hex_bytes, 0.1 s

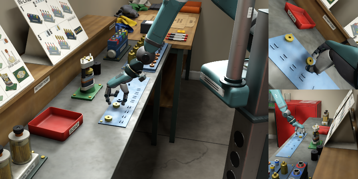R -53 643 1246, 0 100 0, -100 0 5, 25, tips 15 19 124, 15 75 125, 6 44 74. Base. Camera 1472, 1 42 91, 100 -3 0

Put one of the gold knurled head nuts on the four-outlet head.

800802820800800800BC8800800800800800800800800800800800800
